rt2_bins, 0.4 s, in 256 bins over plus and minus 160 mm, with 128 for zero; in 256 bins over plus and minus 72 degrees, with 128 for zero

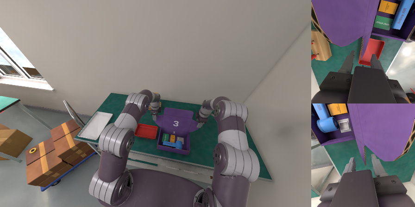R 565 -223 214, 7 -1 -100, 100 0 7, 50. L 566 129 213, 7 0 -100, -100 0 -7, 50. Base. Head 12 44. Camera 25 16 905, 70 14 -70, 20 -98 0

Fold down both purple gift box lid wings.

0 105 130 128 129 134 109 255 106 128 128 127 135 145 255 128 128 128 128 128
